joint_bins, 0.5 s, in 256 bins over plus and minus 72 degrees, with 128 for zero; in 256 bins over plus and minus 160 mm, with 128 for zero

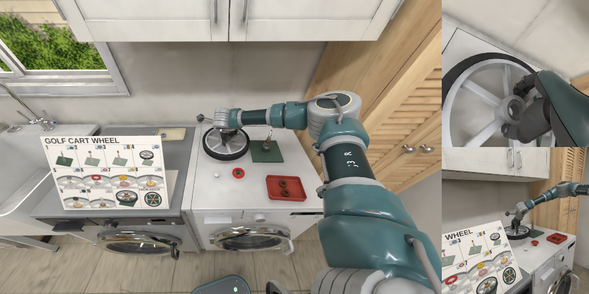R joints 97 36 -116 85 -123 67 -84, 664 -201 945, 0 -1 -100, 83 -56 1, 51, tips 15 15 124, 23 79 126, 7 81 125, -10 41 58, -21 40 53. Torso joints 729. Base. Camera 134 -26 1452, 68 -19 -71, -27 -96 0

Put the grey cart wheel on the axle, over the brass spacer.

142 139 132 134 138 142 123 96 128 128 128 128 128 128 128 128 128 127 129 128 128 128 128 128 128 128 128
